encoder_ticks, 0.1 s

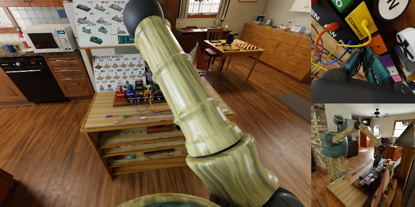R joints 124 -1 -26 77 16 -63 137, 821 -442 90, -23 -8 -97, 31 -95 0, 11. Torso joints 621. Base. Head -29 39. Camera 125 -43 620, 67 -38 -64, -49 -87 0
3460,2033,1753,2922,2224,1326,3606,11,621,0,0,2048,1713,2497

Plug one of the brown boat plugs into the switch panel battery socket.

3461,2036,1755,2921,2227,1326,3604,21,621,0,0,2048,1712,2496
